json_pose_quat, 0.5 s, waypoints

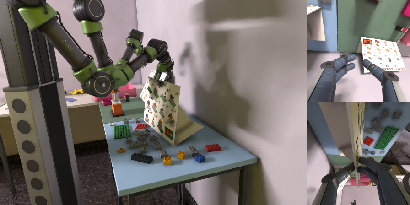R 419 294 287, -29 40 -87, -81 -59 0, 0, tips 0 -11 144, 12 7 146, -12 3 144. L 248 646 365, 16 36 -92, -55 81 22, 15, tips 0 17 145, 12 -15 146, -12 -15 146. Base. Camera 569 -863 492, -16 95 -26, 99 15 -6
{"right": {"position": [0.419, 0.294, 0.287], "rotation": [0.115, -0.861, 0.439, 0.229], "gripper": 0.000, "thumb": [0.000, -0.011, 0.144], "index": [0.012, 0.007, 0.146], "middle": [-0.012, 0.003, 0.144]}, "left": {"position": [0.248, 0.646, 0.365], "rotation": [0.131, -0.271, 0.941, 0.154], "gripper": 0.015, "thumb": [0.000, 0.017, 0.145], "index": [0.012, -0.015, 0.146], "middle": [-0.012, -0.015, 0.146]}, "base": [0.000, 0.000, 0.000]}

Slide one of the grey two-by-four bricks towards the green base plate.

{"right": {"position": [0.465, 0.317, 0.264], "rotation": [0.128, -0.837, 0.483, 0.225], "thumb": [0.000, 0.001, 0.139], "index": [0.012, -0.002, 0.142], "middle": [-0.012, -0.006, 0.140]}, "left": {"position": [0.244, 0.648, 0.363], "rotation": [0.123, -0.276, 0.940, 0.156]}}
